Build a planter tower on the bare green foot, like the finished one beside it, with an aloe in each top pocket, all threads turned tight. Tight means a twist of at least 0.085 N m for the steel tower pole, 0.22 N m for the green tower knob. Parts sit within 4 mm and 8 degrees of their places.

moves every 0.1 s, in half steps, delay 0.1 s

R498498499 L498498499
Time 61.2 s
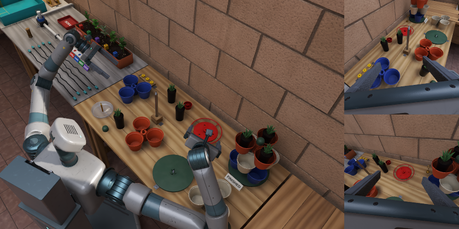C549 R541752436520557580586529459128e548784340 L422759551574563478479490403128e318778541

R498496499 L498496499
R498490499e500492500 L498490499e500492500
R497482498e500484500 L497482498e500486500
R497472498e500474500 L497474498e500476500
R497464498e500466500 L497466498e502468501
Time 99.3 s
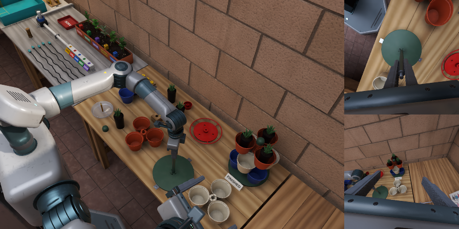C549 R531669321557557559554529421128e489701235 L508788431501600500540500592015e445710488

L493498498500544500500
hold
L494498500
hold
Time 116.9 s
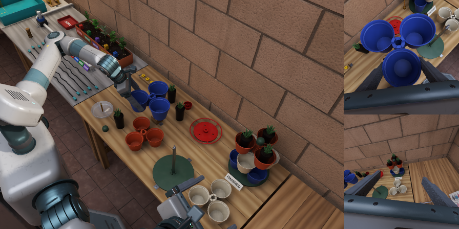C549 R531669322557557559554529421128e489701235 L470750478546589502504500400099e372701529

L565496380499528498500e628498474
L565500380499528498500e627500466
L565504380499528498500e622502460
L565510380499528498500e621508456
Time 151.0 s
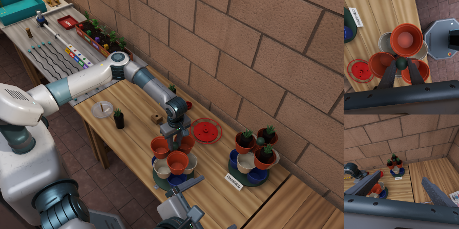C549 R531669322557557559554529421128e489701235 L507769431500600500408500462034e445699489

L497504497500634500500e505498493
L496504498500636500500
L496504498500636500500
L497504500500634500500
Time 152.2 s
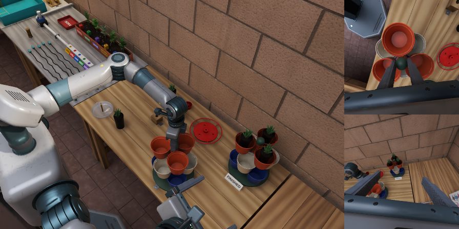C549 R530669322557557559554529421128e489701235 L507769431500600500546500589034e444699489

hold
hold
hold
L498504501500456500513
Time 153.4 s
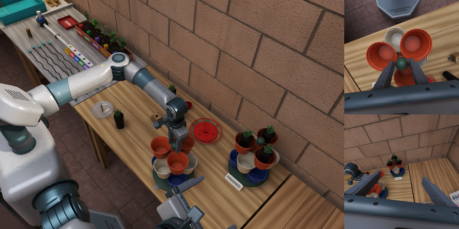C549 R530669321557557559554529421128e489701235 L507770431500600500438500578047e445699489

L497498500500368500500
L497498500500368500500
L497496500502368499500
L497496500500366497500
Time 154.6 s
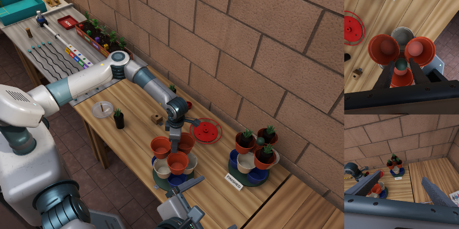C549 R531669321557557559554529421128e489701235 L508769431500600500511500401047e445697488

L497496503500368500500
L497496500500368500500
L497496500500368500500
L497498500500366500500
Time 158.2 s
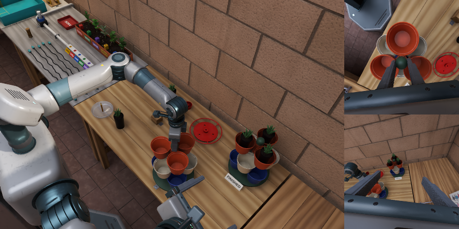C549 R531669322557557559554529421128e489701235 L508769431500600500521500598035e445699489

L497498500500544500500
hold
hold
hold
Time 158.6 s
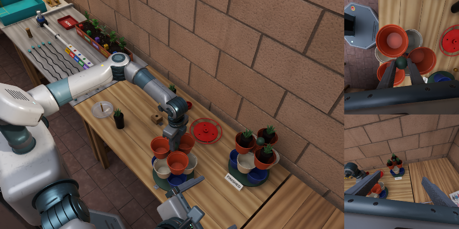C549 R531669322557557559554529421128e489701235 L508769431500600500557500582035e445699489

hold
hold
L496498501
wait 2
L496498501500454500513
L496498501500408500500
L496498501500376500500
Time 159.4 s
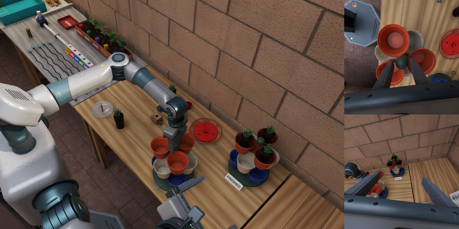C549 R531669321557557559554529421128e489701235 L507769431500600500544500590048e444699489

L496498501500368500500
L497498500500366500500
L497498500500366500500
L497498500500366500500e505490493
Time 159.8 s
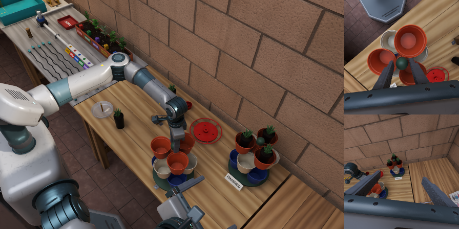C549 R531669322557557559554529421128e489701235 L507769431500600500456500590048e444699489

L497498500500366500500
L497496503500366500500
L497496500500368500500
L497498500500368500500
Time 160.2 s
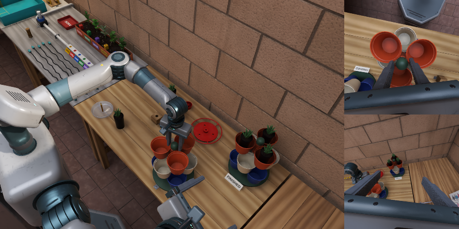C549 R531669321557557559554529421128e489701235 L507769431500600500404500528048e445698489

L497498500502366499500
L497498500502366499500
L497498500500366497500
L496498501499366498500
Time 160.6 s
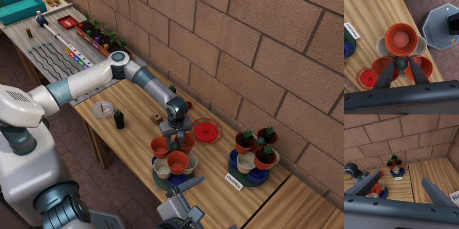C549 R531669321557557559554529421128e489701235 L507769431500600501414500448048e445697488

L497498503499366498500
L497498503500368500500
L497498500500368500500
L497498500500366500500
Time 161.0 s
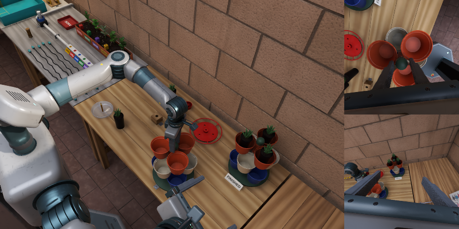C549 R531669322557557559554529421128e489701235 L507769431500600500470500405048e444697489

L497498500502366499500
L496498501502366499500
L496498501502368499500
L497498500499366498500
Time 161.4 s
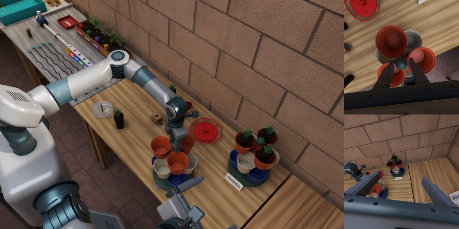C549 R531669321557557559554529421128e489701235 L507769431500600501559501419048e445696488

L497498500499366498500
L497498500500366500500
L496498501500368500500
L497498500500368500500
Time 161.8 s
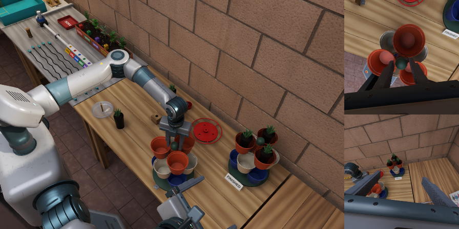C549 R531669322557557559554529421128e489701235 L507769431500600500599500489048e445695488

L497498500500382500460
L498498501500458500460
L498498501500546500464
L496498501500606500500
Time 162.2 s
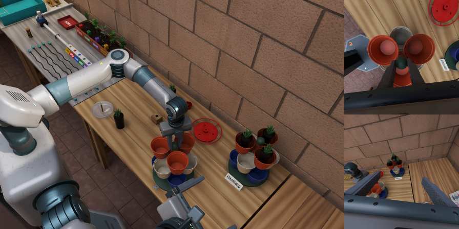C549 R531669321557557559554529421128e489701235 L507769431500600500596500530035e445694488

L496498501500628500500
L498498501500632500500
L498498501500634500500
L498498501500634500500e502502499
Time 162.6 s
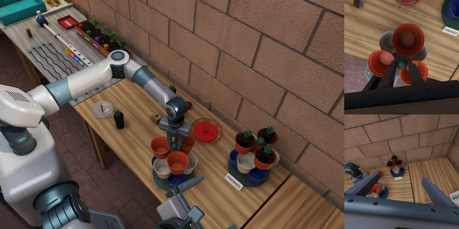C549 R530669322557557559554529421128e489701235 L507769431500600500584500446035e445696488

L498498501500634500500
L498500501500634500500
L498500501500634500500
L500500500500634500500
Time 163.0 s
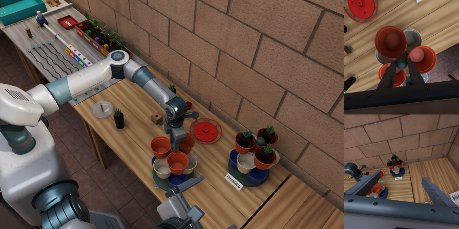C549 R530669322557557560554529421128e489701235 L507769431500600500527500404035e444696489

L500500500500634500500
L500500500500632500500
L499500498500632500500
L499500498500634500500
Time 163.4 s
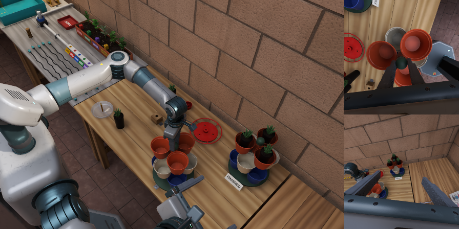C549 R530669322557557559554529421128e489701235 L507769431500600500439500421035e444698489

L499500498500634500500
L499500498500634500500
L497500497500634500500
L497500497500634500500
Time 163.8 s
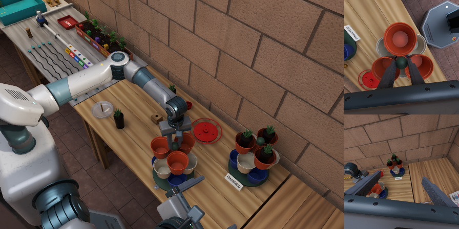C549 R531669322557557559554529421128e489701235 L507769431500600500400500492035e444699489

L497500497500634500500
L497500497500634500500
L497500497501634502500
L497500497501634502500
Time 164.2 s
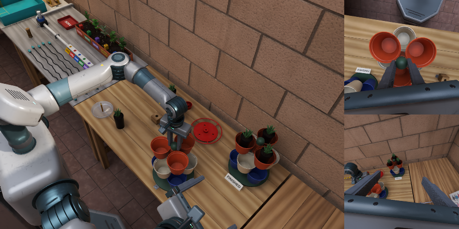C549 R531669322557557559554529421128e489701235 L508769431500600500427500568035e444699489

L496500498500634500500
L496500498500634500500
L496500498501634502500
L496500498501634502500
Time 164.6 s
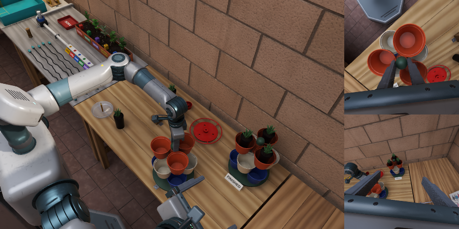C549 R531669321557557559554529421128e489701235 L508769431500600500490500600035e444700489

L494500500501626502500e505494493
L494500500500586500500
L496500501500544500500
hold
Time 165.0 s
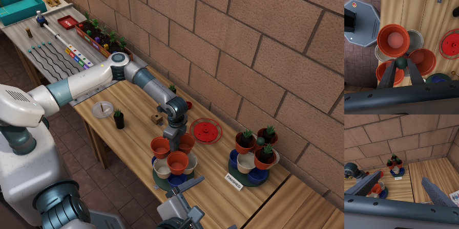C549 R531669321557557559554529421128e489701235 L508769431500600500554500584035e444699489

hold
hold
L496500501500454500512
L496500501500408500500
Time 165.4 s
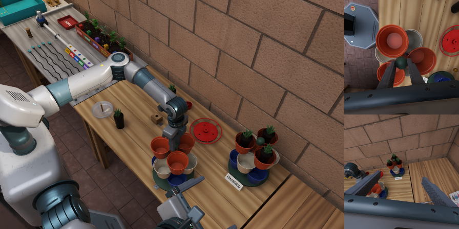C549 R531669321557557559554529421128e489701235 L508769431500600500556500583035e444699489

L497498500500374500500
L497496500500368500500
L497496500500366500500
L497498500500366500500
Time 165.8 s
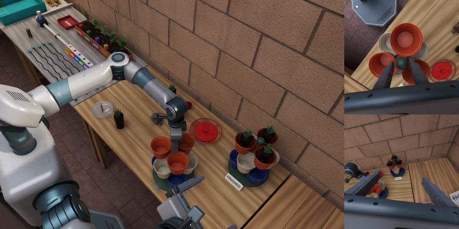C549 R531669322557557559554529421128e489701235 L507769431500600500475500597047e444699489

L497498500500366500500
L497498500500368500500
L496498501500368500500
L496498501502368499500
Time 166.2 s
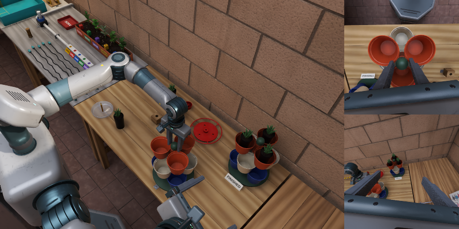C549 R531669322557557559554529421128e489701235 L507769431500600500412500547047e445699489

L497498500502366499500
L497498500499366498500
L498498501499366498500
L497498503499366498500
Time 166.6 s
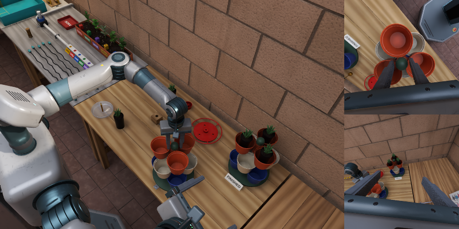C549 R531669321557557559554529421128e489701235 L507769431500600500403500477047e445698488

L497498500500368500500
L497498500500368500500
L497498500500368500500
L497498500502366499500
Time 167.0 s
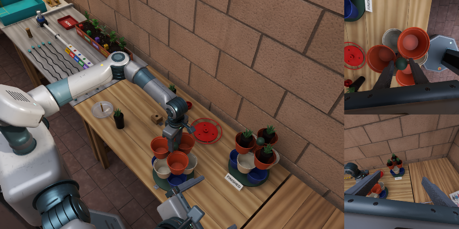C549 R531669322557557559554529421128e489701235 L507769431500600500451500413047e445698489

L497498500502366499500
L497498500502366499500e503490495
L498498501499366498500
L497498503499366498500
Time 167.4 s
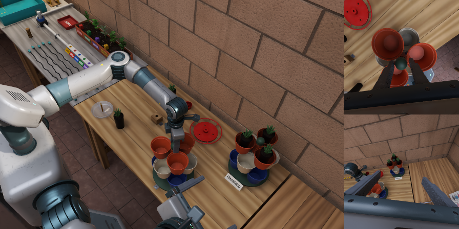C549 R531669321557557559554529421128e489701235 L507769431500600500541500409047e445696488

L496498501500368500500
L496498501500368500500
L497498500500368500500
L497498500500366500500
